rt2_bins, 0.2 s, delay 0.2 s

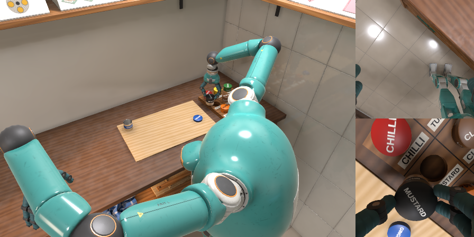R 238 -592 100, 0 1 -100, -100 -8 0, 45, tips 0 -31 145, 12 30 146, -12 32 146. L 459 368 312, 0 0 -100, 0 -100 0, 126, tips 0 75 145, 12 -74 147, -12 -74 147. Base. Camera -21 614 938, 28 -72 -64, -94 -35 -1

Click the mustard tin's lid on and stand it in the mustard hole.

0 121 122 127 127 129 130 193 128 128 128 128 128 128 128 128 128 128 128 128 128 128 128 0 128 128 128 128 128 128 128 128 128 128 128 128
